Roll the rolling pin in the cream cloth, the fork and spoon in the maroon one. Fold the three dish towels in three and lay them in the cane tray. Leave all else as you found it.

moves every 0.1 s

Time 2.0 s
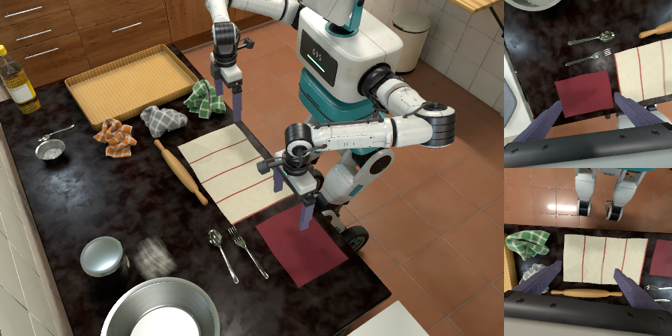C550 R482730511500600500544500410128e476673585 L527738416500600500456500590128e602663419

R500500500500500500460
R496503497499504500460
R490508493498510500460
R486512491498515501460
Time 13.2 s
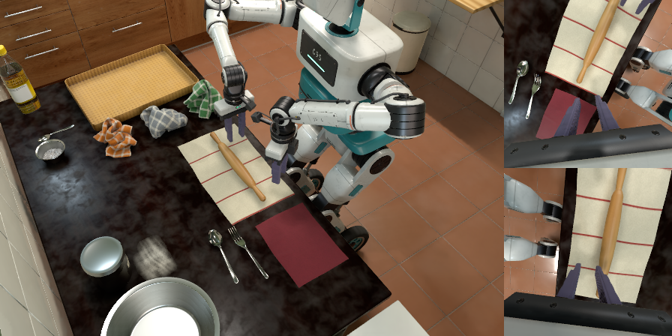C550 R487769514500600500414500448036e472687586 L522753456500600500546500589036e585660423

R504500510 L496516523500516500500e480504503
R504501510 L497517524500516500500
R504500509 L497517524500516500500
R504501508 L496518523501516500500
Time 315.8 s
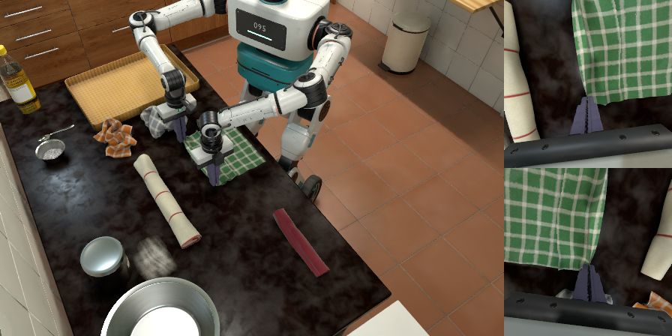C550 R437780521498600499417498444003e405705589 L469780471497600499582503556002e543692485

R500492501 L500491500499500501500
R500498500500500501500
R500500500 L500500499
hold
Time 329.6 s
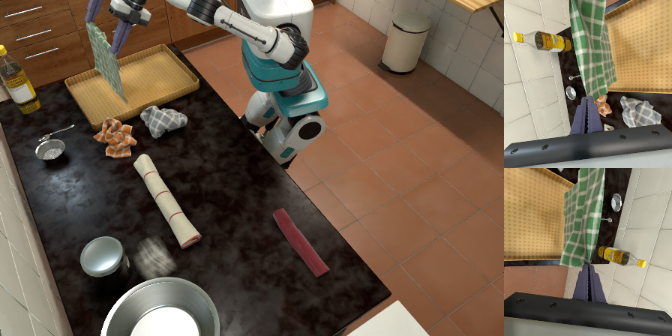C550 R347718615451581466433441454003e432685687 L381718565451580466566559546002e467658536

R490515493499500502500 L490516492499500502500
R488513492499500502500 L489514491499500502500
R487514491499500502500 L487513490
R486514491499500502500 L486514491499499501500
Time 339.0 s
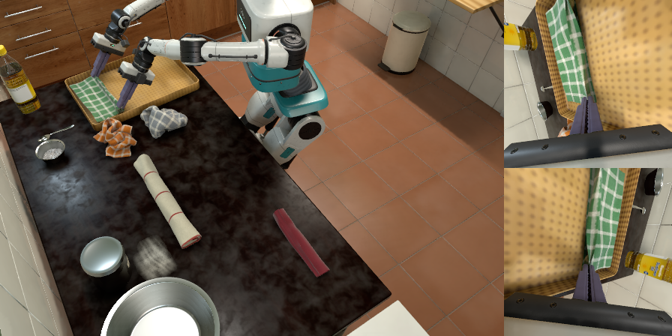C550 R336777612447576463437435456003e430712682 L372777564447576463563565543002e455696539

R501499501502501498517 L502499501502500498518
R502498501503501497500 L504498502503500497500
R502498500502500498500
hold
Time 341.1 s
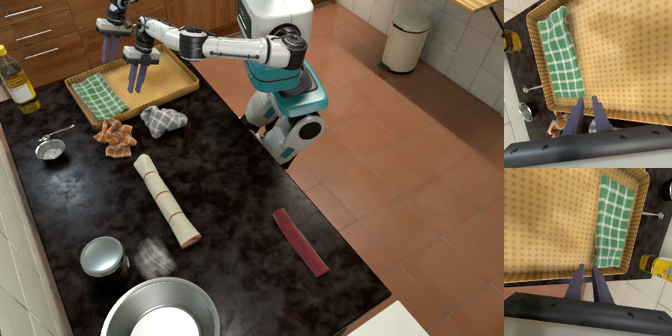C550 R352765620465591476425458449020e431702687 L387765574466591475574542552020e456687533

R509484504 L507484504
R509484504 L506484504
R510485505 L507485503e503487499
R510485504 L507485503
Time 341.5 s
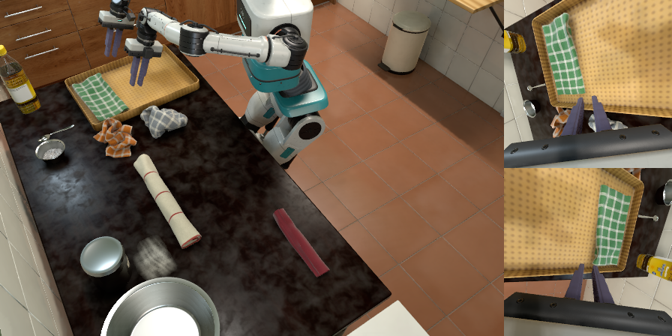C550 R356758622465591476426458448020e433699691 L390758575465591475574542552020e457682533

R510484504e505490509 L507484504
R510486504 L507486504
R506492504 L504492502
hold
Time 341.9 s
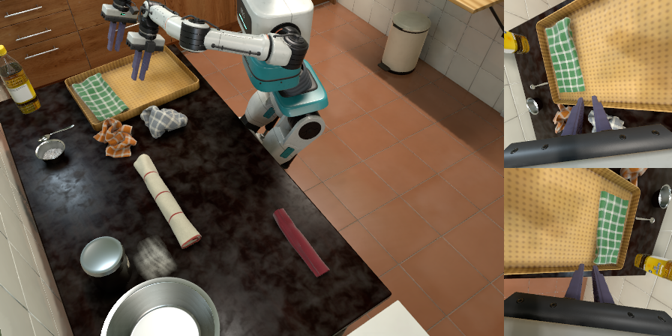C550 R360753624465591476426458448020e435696694 L393753576466591475574542552020e458679532

hold
L500500500
hold
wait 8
B500500503
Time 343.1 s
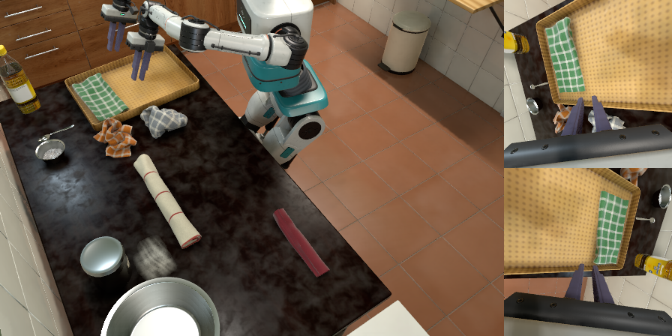C550 R360753623465591476425458448020e435696694 L392753576466591475574542552020e458679532

B500500514
B500500530
R500500498 L501500499 B500500545
R500500497 B500500556
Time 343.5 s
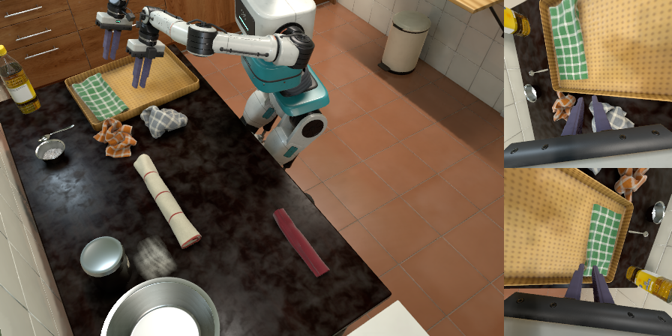C550 R358753605468591472431458441020e427696686 L396753562468591472568542559020e464679527

L500500499 B500500564
L500500499 B500500568
B500500568
B500500563
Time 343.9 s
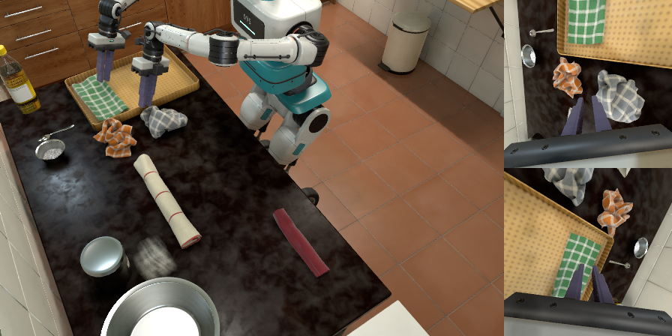C550 R361753570475591467445458428020e412696663 L407753535475591466555542572020e481679515

B500500554
B500500541
B500500526
R500500501 L499500501 B500500511
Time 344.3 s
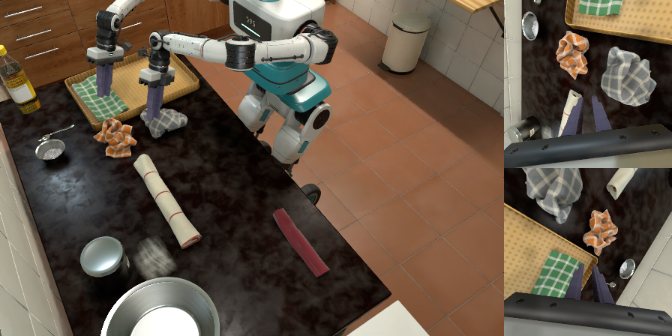C550 R365753552478591464453458422020e405696647 L415753522478591464547542578020e493679509

R499500502 L499500502
hold
hold
hold
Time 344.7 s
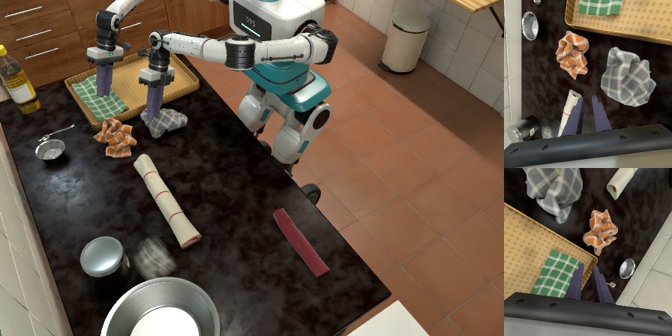C550 R365753552478591464453458422020e405696647 L415753523479591464547542578020e493679509

R517498504502505498520 L515498499502505498520
R534496509504511496500 L530496498504511496500
R541494510505513496500 L536494496505513496500
R541495510506513495500 L536496497506513495500
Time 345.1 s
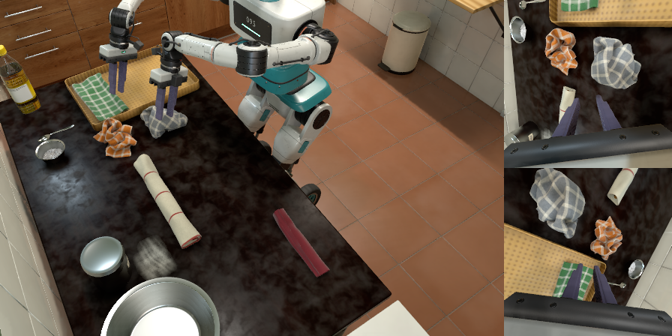C550 R380751555478594472439465429036e405694648 L427751521478594472560535572040e501676499

R540497511506512494500 L535496497505512494500
R540496510505512495500 L535495497505512494500
R541495510505512495500 L536495497505513495500e529496478
R541495510505513495500 L536496497505513495500e531496479
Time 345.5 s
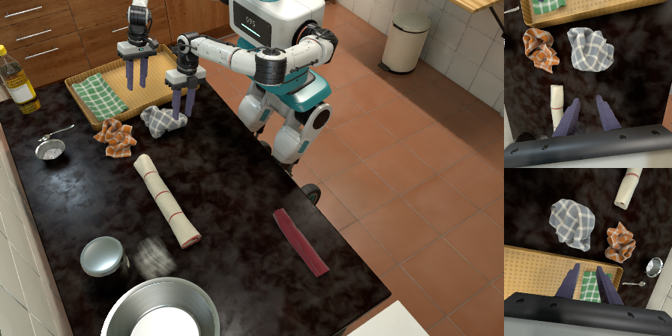C550 R395750559481596482426473438040e405691646 L441750520480596482574527562040e513675487

R541496510505513494500 L536496497505512494500
R538496509505511494500 L533495497505511495500
R523497506504507497500 L521497498503507497500
R508499502
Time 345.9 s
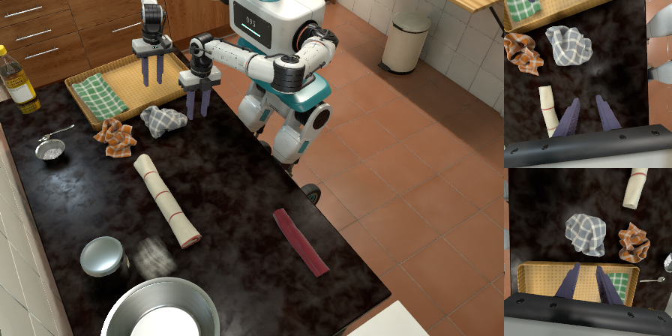C550 R410748563484598491416482449040e405689642 L454748519484598491584518551040e525675480

hold
L499501501500500499500
hold
L500500500
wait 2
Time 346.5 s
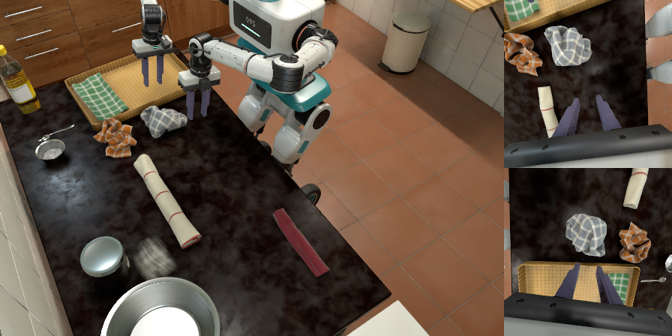C550 R410748563485598492416483449040e405688641 L454748519485598491584517551040e524675481

hold
hold
R495499512e501496514 L495502514499500501488
R491498524 L491504528498500503500
R489497529499500499500 L489506533498500503500
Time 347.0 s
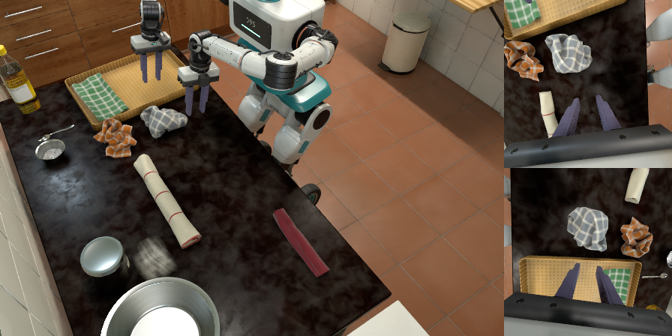C550 R408747569485598491416482449040e406688647 L452749527482598489584521551040e520675483

R490497528 L489508531498500503500
R491497526 L489510529499500503500e477499516
R491497526 L489512529499500504500e477499518
R491497527 L488513527498500504500
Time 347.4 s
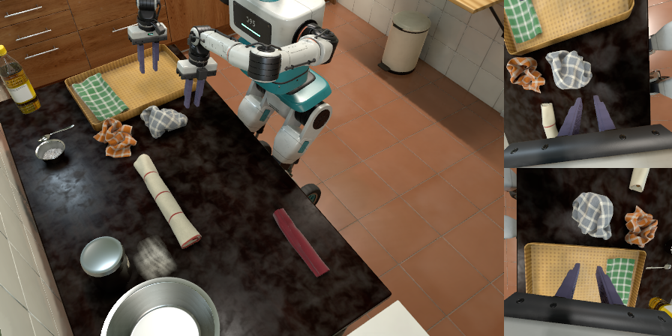C550 R404746581486599491416483449040e408689660 L447754540478596486583526550028e510674491

R491497527500500500500 L488514526498500503500
R492495529 L487517527499500503500
R493495530 L487520527499500503500
R494495528 L488522524498500503500
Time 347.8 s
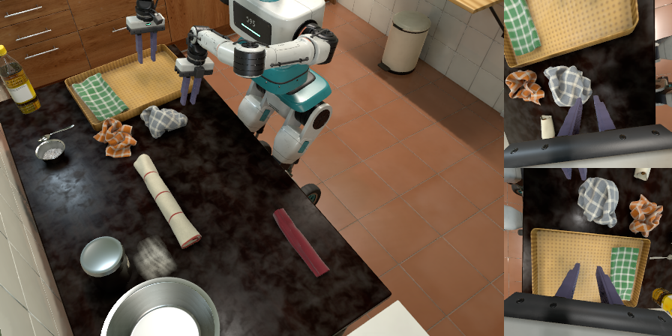C550 R400744594485598490416483449040e412691673 L441762551474595484581531550028e499678500

R495496524 L490525520498500503500
R496497516 L492526511e487512514
R497499510 L494528503500500502500e493512506
R497500505 L492530497
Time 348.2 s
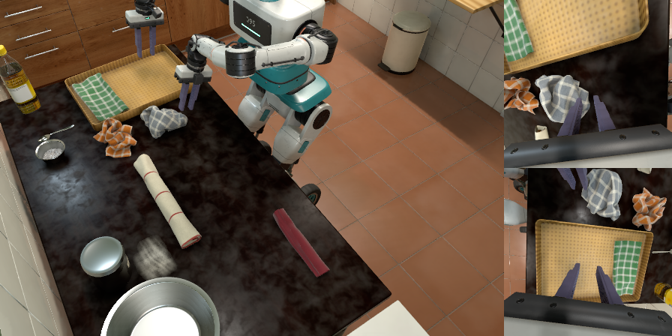C550 R399743600485598490416483449040e416692680 L438774555471594482580534549028e493683507

L490529496
R499500501 L493518497
L497506498
hold
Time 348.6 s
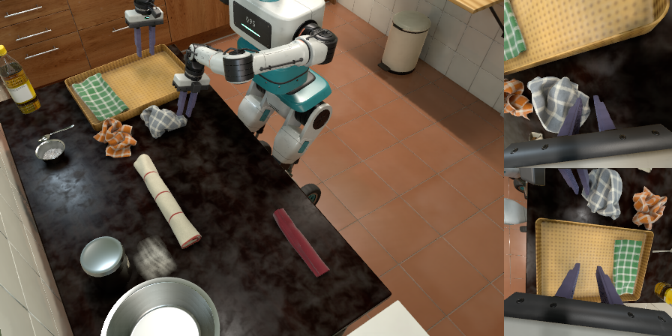C550 R399743601485598491416483449040e416692680 L435781554471594482580534549028e492689507

hold
hold
L500500500500500500472
hold
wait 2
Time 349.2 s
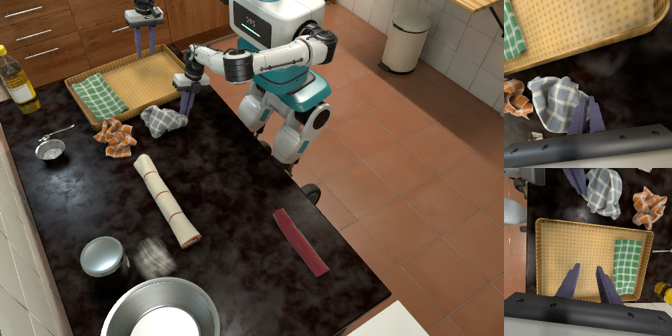C550 R399743601485598491416483449040e416692680 L435781554471594482580534549003e492689507

hold
hold
L501501500
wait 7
L500483499500500499500
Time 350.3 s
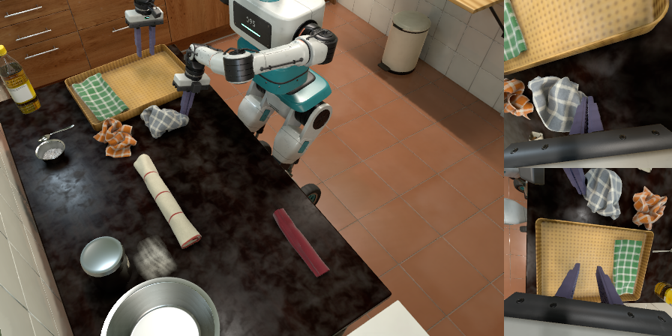C550 R399743601485598491416483449040e416692680 L435780554470594482580535549003e492688507

L500465498501500498500
L500457497
L501458496500501498500e509476496
L501459496500501498500e509476497
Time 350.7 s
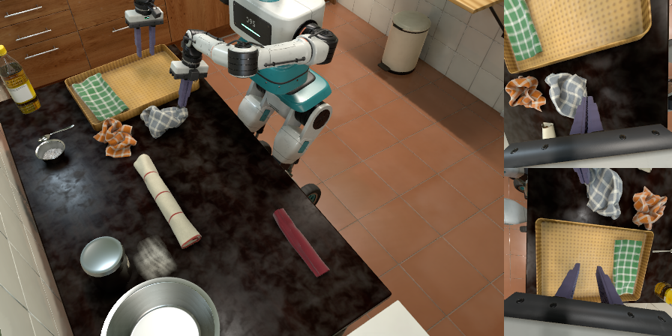C550 R399743601486598491416483449040e416692680 L436764553473595483581532549002e495680505

L500459495
L500459494
L501459493
L502459491
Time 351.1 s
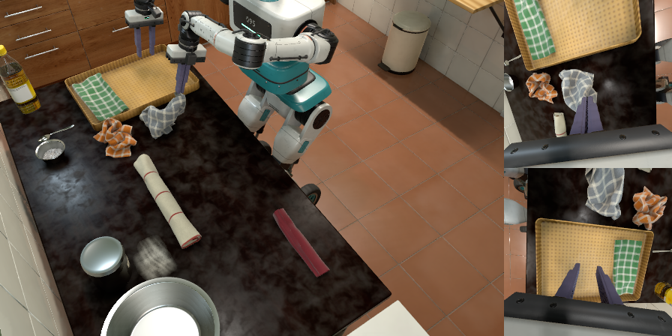C550 R399743601486598491416483449040e416692680 L436748551473595484582531549002e500671503

L502460490499499501500e513480497
L502460489e513480498
L502459489e513483498
L502460488499500501500e513484498
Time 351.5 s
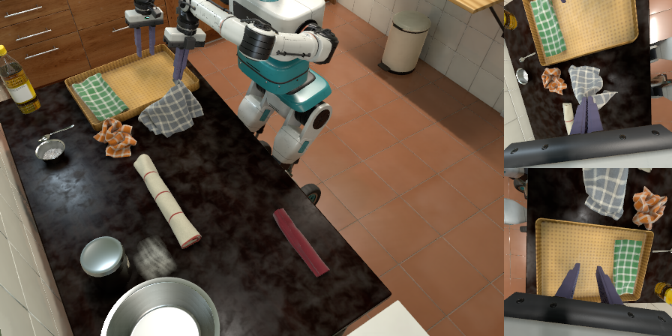C550 R399743601486598491416483449040e416692680 L437727546472595483581532549002e505663501

L502460489e512485499
R500500500 L502459489499500501500e511485500
L502460489499500501500e511485501
L502460490499500502500e512485502
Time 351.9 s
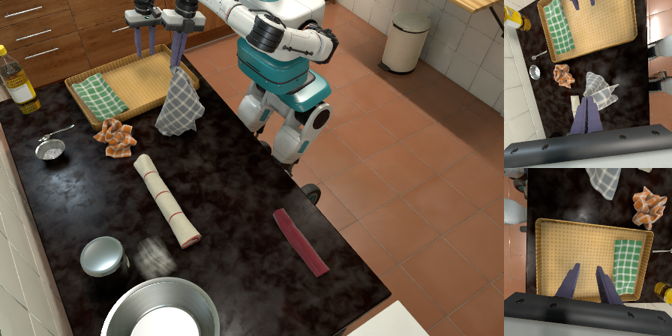C550 R399743601485598491416483449040e416692680 L438709541471594482581534548002e511656501

L502459490498500503500e512485503
L503459489498500503500e511485504
L503460489498500503500
L502460489498500503500
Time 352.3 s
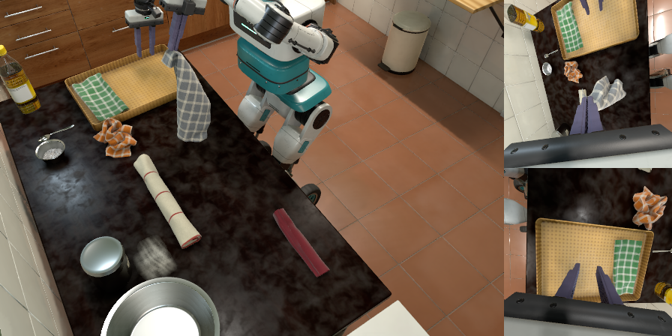C550 R399743601485598491416483449040e416692680 L439691536467592480579539547002e516650502

L502462490498500503500
L501477494
L500492498
hold
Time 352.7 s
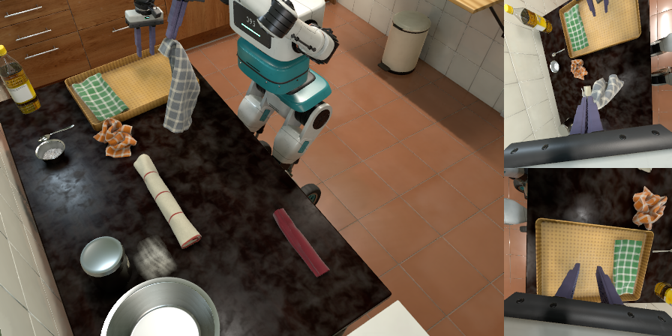C550 R399743601485598491416483449040e416692680 L440681534464591479578541547002e518647504

hold
hold
hold
hold
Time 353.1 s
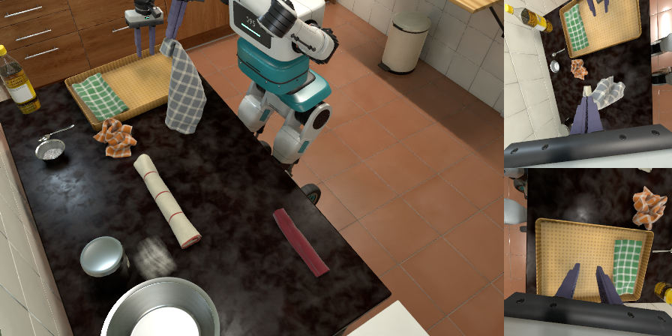C550 R399743601485598491416483449040e416692680 L439681534464591479578542547002e518647504

L499501500
hold
hold
hold
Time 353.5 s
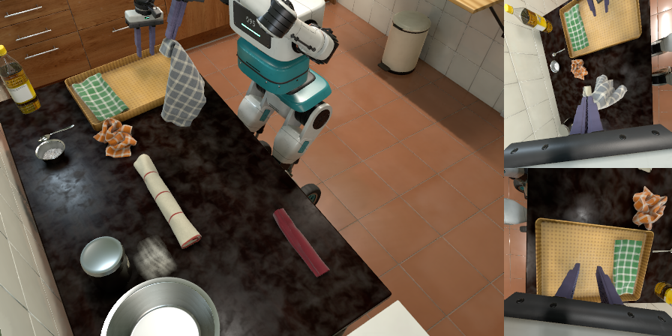C550 R399743601485598491416483449040e416692680 L439681534464591479578542547002e517647504

hold
hold
hold
hold
